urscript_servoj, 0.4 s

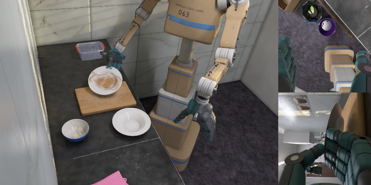R joints -30 29 71 -7 56 -149, 321 -446 954, 97 23 2, 2 1 -100, 0, tips 0 -11 179, 43 15 183, 14 15 183, -14 15 183, -43 15 183. L joints 49 12 50 14 -98 96, 653 241 1019, 0 0 -100, 0 -100 0, 156, tips 0 97 180, 43 -93 183, 14 -93 183, -14 -93 183, -43 -93 183. Torso joints 731. Camera 1666 303 2018, -72 -27 -64, -42 91 8
servoj([-0.5165, 0.4993, 1.2371, -0.1206, 0.9720, -2.5934]) # right
rq_move(254) # right
set_thumb([0.000, -0.011, 0.179]) # right
set_index([0.043, 0.015, 0.183]) # right
set_middle([0.014, 0.015, 0.183]) # right
set_ring([-0.014, 0.015, 0.183]) # right
set_little([-0.043, 0.015, 0.183]) # right
servoj([0.8558, 0.2065, 0.8734, 0.2394, -1.7035, 1.6774]) # left
rq_move(0) # left
set_thumb([0.000, 0.097, 0.180]) # left
set_index([0.043, -0.093, 0.183]) # left
set_middle([0.014, -0.093, 0.183]) # left
set_ring([-0.014, -0.093, 0.183]) # left
set_little([-0.043, -0.093, 0.183]) # left
set_torso([0.731])

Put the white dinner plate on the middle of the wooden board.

servoj([-0.3366, 0.4459, 1.1360, -0.2632, 0.9506, -2.5298]) # right
rq_move(255) # right
set_thumb([0.000, 0.007, 0.170]) # right
set_index([0.043, 0.009, 0.180]) # right
set_middle([0.014, 0.009, 0.181]) # right
set_ring([-0.014, 0.009, 0.181]) # right
set_little([-0.043, 0.009, 0.180]) # right
servoj([0.8527, 0.2064, 0.8807, 0.2397, -1.7076, 1.6783]) # left
